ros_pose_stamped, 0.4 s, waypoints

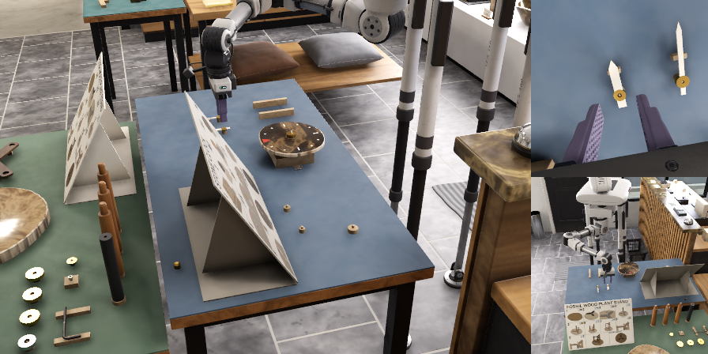R 700 142 63, 0 0 -100, 27 -96 0, 37. Base. Camera 501 1720 834, 4 -85 -53, -100 -3 -3
pose: {position: {x: 0.6998, y: 0.1416, z: 0.0626}, orientation: {x: 0.990, y: 0.138, z: -0.002, w: 0.000}}
gripper: {position: 0.0371}
base: {forward: 0.0000, left: 0.0000, turn_left: 0.000}

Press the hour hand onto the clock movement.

pose: {position: {x: 0.6998, y: 0.1418, z: 0.0235}, orientation: {x: 0.990, y: 0.138, z: -0.001, w: 0.000}}
